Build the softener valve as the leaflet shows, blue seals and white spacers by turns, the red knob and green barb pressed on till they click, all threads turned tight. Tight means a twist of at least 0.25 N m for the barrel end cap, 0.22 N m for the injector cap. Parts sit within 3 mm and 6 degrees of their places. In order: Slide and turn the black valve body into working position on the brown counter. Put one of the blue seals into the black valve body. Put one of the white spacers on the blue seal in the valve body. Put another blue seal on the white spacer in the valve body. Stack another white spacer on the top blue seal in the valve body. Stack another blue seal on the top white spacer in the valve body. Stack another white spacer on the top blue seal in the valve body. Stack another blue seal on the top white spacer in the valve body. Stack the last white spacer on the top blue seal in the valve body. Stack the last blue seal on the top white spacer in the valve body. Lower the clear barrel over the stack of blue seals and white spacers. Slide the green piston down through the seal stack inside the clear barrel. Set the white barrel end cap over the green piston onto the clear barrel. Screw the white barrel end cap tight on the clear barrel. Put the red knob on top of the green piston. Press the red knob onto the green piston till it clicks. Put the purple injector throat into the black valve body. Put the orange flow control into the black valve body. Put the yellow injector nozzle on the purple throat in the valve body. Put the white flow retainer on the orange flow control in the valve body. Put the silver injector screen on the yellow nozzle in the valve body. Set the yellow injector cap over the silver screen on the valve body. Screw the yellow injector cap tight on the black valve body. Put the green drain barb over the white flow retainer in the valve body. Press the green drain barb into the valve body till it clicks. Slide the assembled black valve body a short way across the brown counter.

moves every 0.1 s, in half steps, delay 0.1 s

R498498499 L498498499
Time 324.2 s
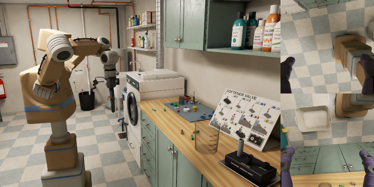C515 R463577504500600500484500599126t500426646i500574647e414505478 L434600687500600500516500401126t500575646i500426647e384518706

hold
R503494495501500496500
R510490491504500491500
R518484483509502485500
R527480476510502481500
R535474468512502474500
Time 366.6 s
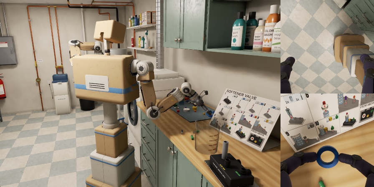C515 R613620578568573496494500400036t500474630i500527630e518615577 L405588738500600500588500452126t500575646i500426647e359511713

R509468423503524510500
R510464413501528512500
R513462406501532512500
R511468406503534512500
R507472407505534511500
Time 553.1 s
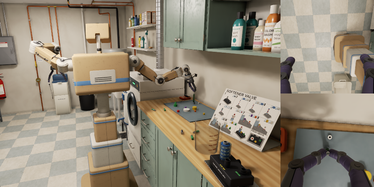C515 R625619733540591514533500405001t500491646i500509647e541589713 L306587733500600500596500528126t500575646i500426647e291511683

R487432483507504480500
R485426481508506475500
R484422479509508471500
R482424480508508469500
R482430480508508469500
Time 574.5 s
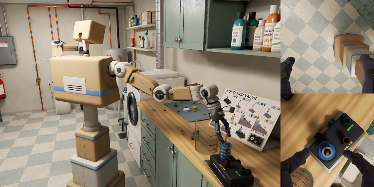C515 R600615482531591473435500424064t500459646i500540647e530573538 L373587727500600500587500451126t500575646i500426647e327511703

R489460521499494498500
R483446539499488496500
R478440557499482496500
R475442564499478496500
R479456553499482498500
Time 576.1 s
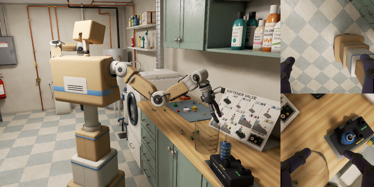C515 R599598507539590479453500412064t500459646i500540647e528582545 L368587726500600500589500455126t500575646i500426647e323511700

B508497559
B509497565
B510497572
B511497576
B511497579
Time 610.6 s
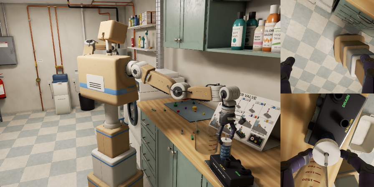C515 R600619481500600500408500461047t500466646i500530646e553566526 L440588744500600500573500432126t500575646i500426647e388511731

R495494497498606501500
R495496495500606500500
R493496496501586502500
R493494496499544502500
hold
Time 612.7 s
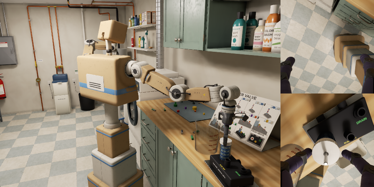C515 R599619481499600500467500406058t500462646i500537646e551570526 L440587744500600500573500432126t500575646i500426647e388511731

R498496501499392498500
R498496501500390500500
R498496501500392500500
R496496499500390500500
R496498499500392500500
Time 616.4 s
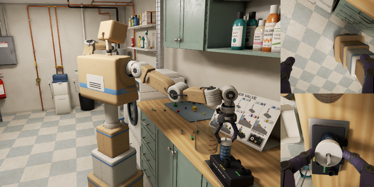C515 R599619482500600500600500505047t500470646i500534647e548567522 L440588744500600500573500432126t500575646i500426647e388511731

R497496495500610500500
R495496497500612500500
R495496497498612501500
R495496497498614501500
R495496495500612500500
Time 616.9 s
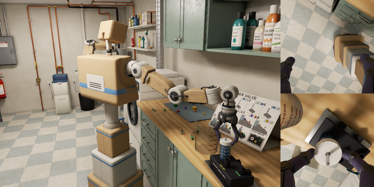C515 R600619481500600500558500419047t500469646i500533647e549571525 L440587744500600500573500432126t500575646i500426647e388511731

R495496495500614500500
R493496498498612501500
R493496498498610501500
R493496498498612501500i500486496e507492502
R493496498498612501500
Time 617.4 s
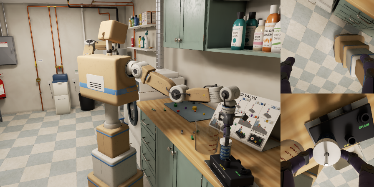C515 R600619481500600500461501408047t500467646i500530646e551570526 L440587744500600500573500432126t500575646i500426647e388511731

R493496498500612500500
R493496498500612500500
R493496498498612501500
R495496497499612502500
R495496497499588502500
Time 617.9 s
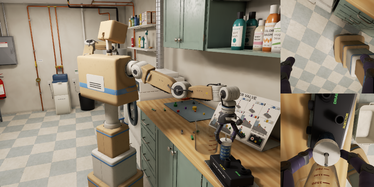C515 R600619481501600500401501485047t500467646i500530646e553566527 L440588744500600500573500432126t500575646i500426647e388511731

R493496498498544501500
R493496498498514501500
hold
hold
R493496498500514500500
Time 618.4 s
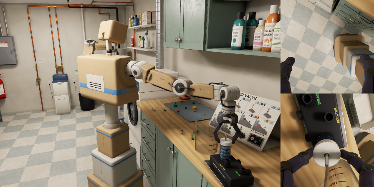C515 R600619481500600500401500515047t500467646i500530646e555562527 L440587744500600500573500432126t500575646i500426647e388511731

R493496498500528500500
R493496498500522500500
hold
hold
R493496498499516502500
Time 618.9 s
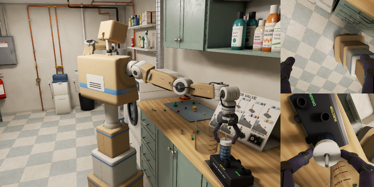C515 R600619481501600500404501528047t500467646i500531646e556561527 L440587744500600500573500432126t500575646i500426647e388511731

R493496498499528502500e502496499
R493496498500522500500
hold
hold
R493496498500518500500
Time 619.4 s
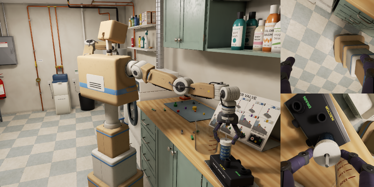C515 R600619481500600500409500541047t500467646i500531646e556561527 L440587744500600500573500432126t500575646i500426647e388511731

R494496500500530500500
R494496500499524502500
hold
hold
hold
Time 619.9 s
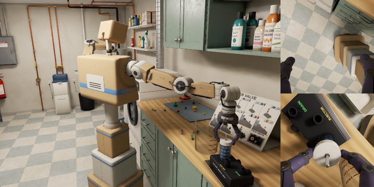C515 R600619481500600500415500553047t500467646i500531646e556559528 L440587744500600500573500432126t500575646i500426647e388511731

R494496500500500500500t500507499i500493499
Rt500501500i500499500
R494496500500494500500t500498500i500502500
R494496500500482500500t500496500i500504500
R494496500500452500500t500496500i500504500
R496496499500422500500
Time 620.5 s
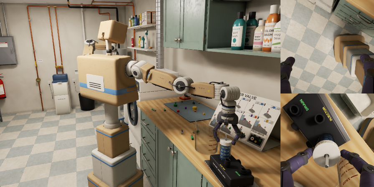C515 R599619481500600500410500544053t500464646i500534646e556560527 L440587744500600500573500432126t500575646i500426647e388511731

R496496501500410500500t500499500i500502500e489528497
R496498501500412500500i500502500
R496498499500444500500
hold
hold
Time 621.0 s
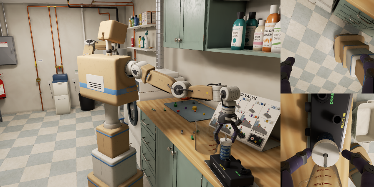C515 R599619481499600499402499480058t500462646i500537646e554565527 L440587744500600500573500432126t500575646i500426647e388511731

hold
Rt500505500i500495500
hold
R496496501t500501500
Ri500495500
Ri500495500
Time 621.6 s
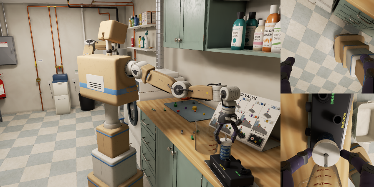C515 R600619481500600499402500481052t500464646i500533646e554565527 L440587744500600500573500432126t500575646i500426647e388511731

hold
Ri500499500
Rt500506499i500494499
Rt500511498i500487497
Rt500514497i500482495
R496496501500512500500
R496496501500534500500t500514497i500482495
R496494499501538498500
R496494499501522498500
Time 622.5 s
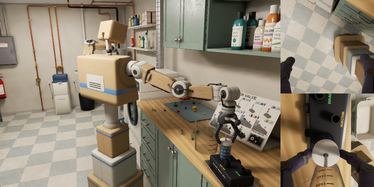C515 R599619481499600499400499491047t500465646i500529646e554564527 L440587744500600500573500432126t500575646i500426647e388511731

R496496501500508500500
R496496501
hold
hold
R496496501500518500500
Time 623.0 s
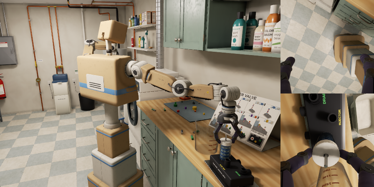C515 R600619481500600500400500500047t500465646i500529646e555563527 L440587744500600500573500432126t500575646i500426647e388511731

R496496501500530500500
R496496499500524500500
hold
R496496501
R497496503500504500500
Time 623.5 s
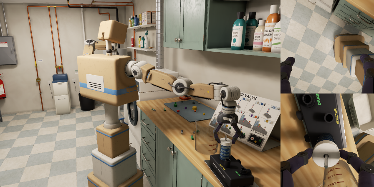C515 R599619481500600500401500513047t500465646i500529646e555562527 L440587744500600500573500432126t500575646i500426647e388511731

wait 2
Rt500510498i500486496
Rt500503499i500495499
Rt500499500i500501500
Rt500497500i500503500
Rt500496500i500504500
hold
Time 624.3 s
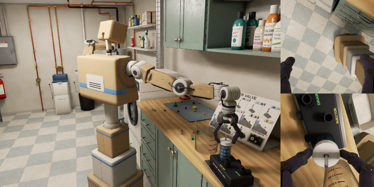C515 R600619481499600500401499515051t500463646i500531646e555562527 L440588744500600500573500432126t500575646i500426647e389511731

R496496499t500499500i500503500
Rt500501500i500504500
hold
hold
hold
Rt500505500i500495500
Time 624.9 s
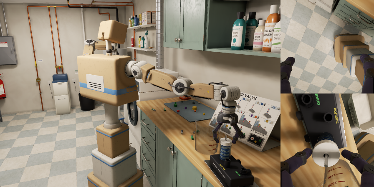C515 R599619481499600500401499515058t500462646i500537646e555562527 L440587744500600500573500432126t500575646i500426647e388511731

hold
Rt500505500
Rt500499500i500495500
Ri500495500
Rt500501500i500500501
Rt500508499i500493498
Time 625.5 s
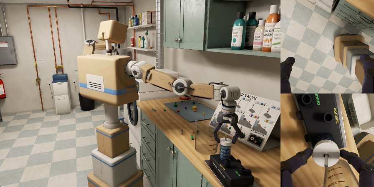C515 R599619481499600500401499515051t500463646i500531647e555562527 L440587744500600500573500432126t500575646i500426647e388511731

Rt500514498i500484496
Rt500518496i500477493
hold
R494496502499504498500t500517496i500476493
R494496502499514498500
R496496501500528500500i500477493
R496496501500542500500
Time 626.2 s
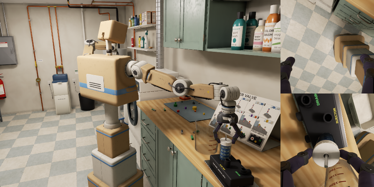C515 R599619481500600500402500519047t500466646i500529646e555562527 L440587744500600500573500432126t500575646i500426647e388511731

R497496503500538500500
R497496505502522499500
hold
hold
Rt500512498i500483496
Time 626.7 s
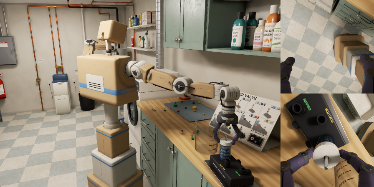C515 R599619480500600500408500540046t500467646i500529646e556560527 L440587743500600500573500432126t500575646i500426647e389511731

R500496506500502500500t500504499i500494499
R500496506500496500500t500499500i500501500
R497498505500484500500t500497500i500502500
R497498503502454499500t500495500i500504500
R496498499502424499500t500495500i500506500e489524497
R495496497500410500500t500496500i500506500
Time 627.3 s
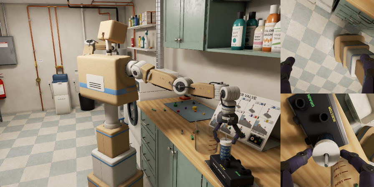C515 R600619481499600500403500525053t500463646i500533647e556561527 L440588744500600500573500432126t500575646i500426647e389511731

R496496499500406500500t500500501i500503500
R496496501499408498500t500502500
R496496501499406498500t500502500
R496498501500406500500
R498498499502406499500
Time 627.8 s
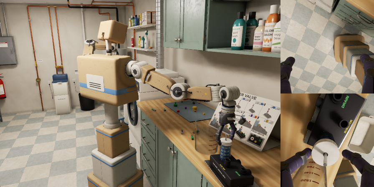C515 R599619481500600499417500444059t500462646i500537647e552568526 L440587744500600500573500432126t500575646i500426647e388511731

R496498499502408499500
R496496499500412500500
R496496501500446500500
hold
hold
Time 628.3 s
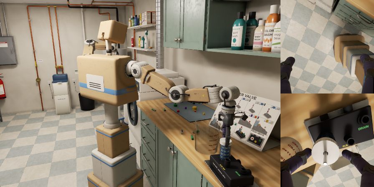C515 R599619481500600500478500402059t500462646i500537647e550571526 L440587744500600500573500432126t500575646i500426647e388511731

R498496501499500498500
hold
R496496499500500500500
hold
hold
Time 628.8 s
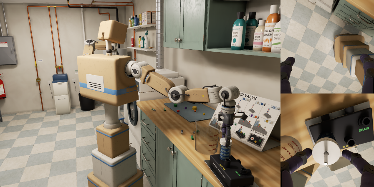C515 R599619481500600500480500402059t500462646i500537647e550571526 L440587744500600500573500432126t500575646i500426647e388511731

R498492501
R501484502
R507474504499498498500
R518466512499496496500
R534464526500492494500
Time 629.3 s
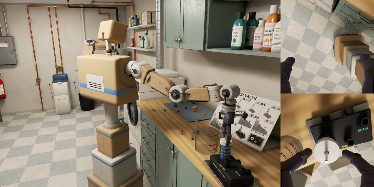C515 R600616481500600500480500402059t500462646i500537647e551570526 L440587744500600500573500432126t500575646i500426647e388511731

R548466543500488492500
R553474563499486490500
R557478578499484488500
R555482585501484487500
R553486592501484487500
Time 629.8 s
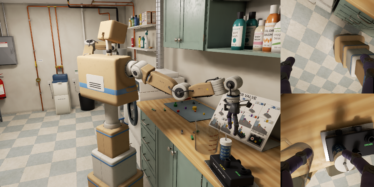C515 R614609494507600498491499400059t500462646i500537647e556569532 L440588744500600500573500432126t500575646i500426647e389511731

R548490597501484487500
R544496598503484487500
R537502602503482487500
R529508604502482485500
R518514607502482485500
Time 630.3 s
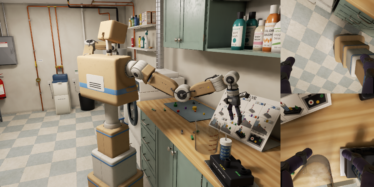C515 R627608519518598500505499400059t500462646i500537647e560576545 L440588744500600500573500432126t500575646i500426647e388511731

R505520606505484486500
R492524605503488489500
R485526603503490489500
R477524601504492491500
R470524601504494491500
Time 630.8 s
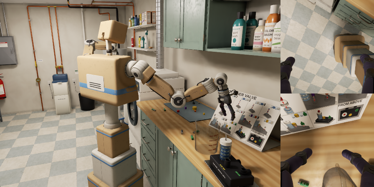C515 R629614548529596504518499402059t500462646i500537647e555590560 L440587744500600500573500432126t500575646i500426647e388511731

R465520602504496493500e459546548
R462516601502496493500
R462514599502498493500
R460514599502498493500
R458514602503498495500
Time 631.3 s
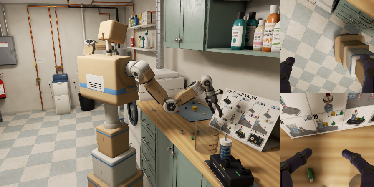C515 R621619575536593507522499402059t500462646i500537647e543602570 L439588744500600500573500432126t500575646i500426647e388511731

R458512600503496495500
R456512600503496495500
R457510598503494495500
R457510598503492495500
R459510595503492495500
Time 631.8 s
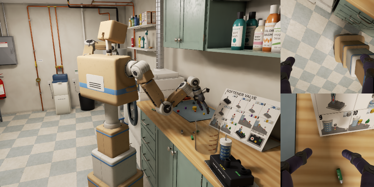C515 R610623602541591509525499403059t500462646i500537647e535607573 L439588744500600500573500432126t500575646i500426647e388511731

R459510595503490495500
R458512600503486495500
R459510597503484495500
R459510595505484497500
R459510597505482497500
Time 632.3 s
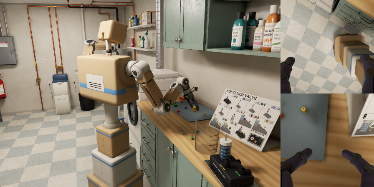C515 R599627629544589515534499406059t500462646i500537647e534608577 L439588744500600500573500432126t500575646i500426647e388511731

R459510597503480495500
R459512597503478495500
R459512597505478495500
R459514595505478495500
R459516595505480495500
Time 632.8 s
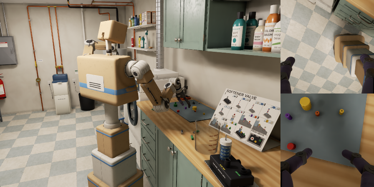C515 R588630656544586525550499413059t500462646i500537647e532607587 L439588744500600500573500432126t500575646i500426647e388511731

R463522588505482497500
R467528579503484497500
R474526558503488497500
R486518533504494499500
R495510512502496499500
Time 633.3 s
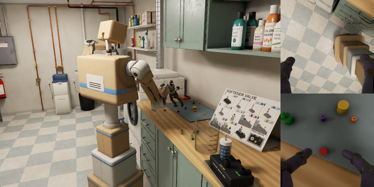C515 R579637679543584533562499422059t500462646i500537647e529605598 L439588744500600500573500432126t500575646i500426647e388511731

R498502501
hold
hold
hold
hold
R503498495
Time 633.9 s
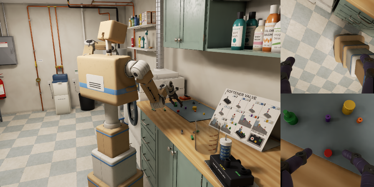C515 R578639681542584534564500423059t500462646i500537647e527605599 L439588744500600500573500432126t500575646i500426647e388511731

R505498495
R505498495
hold
hold
R499506496t500503500i500496500
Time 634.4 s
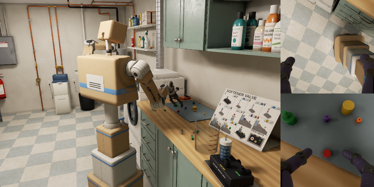C515 R579639680542584534564500423059t500462646i500537647e527605599 L439588744500600500573500432126t500575646i500426647e388511731

R499516496t500512500i500488500
R499530498t500512500i500488500
R499540498t500502500i500497500
R499538498t500507498i500489497e496502499
R499530498t500504499i500495499e498500499
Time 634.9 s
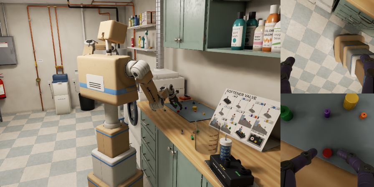C515 R579646680542584534564500423040t500471646i500528647e526606599 L439588744500600500573500432126t500575646i500426647e388511731

R501520496t500510498i500487497e498500501
R499510496t500500501i500502501e499500502
hold
hold
hold
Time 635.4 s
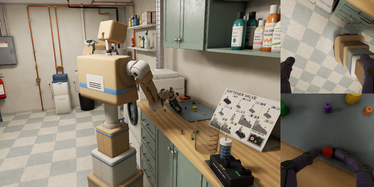C515 R579650680542584534564500423030t500476646i500523646e525606598 L439588744500600500573500432126t500575646i500426647e388511731

hold
Rt500505500i500496500
hold
Rt500505500
Rt500505500i500496500
Rt500505500i500496500
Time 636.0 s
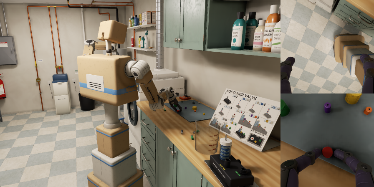C515 R579650680542584534564500423023t500481646i500521646e525606598 L439588744500600500573500432126t500575646i500426647e388511731

Rt500505500i500496500
Rt500501500i500499500
Rt500504498i500493497
Rt500508496i500487495
Rt500510496i500484494
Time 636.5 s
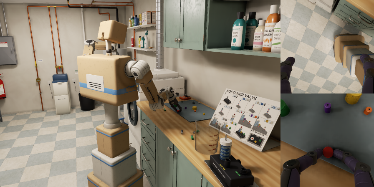C515 R579650680542584534564500423018t500484646i500518646e525606598 L439588744500600500573500432126t500575646i500426647e388511731

hold
R501492498
R501488496t500510496
R500480492
R501476487500502500500
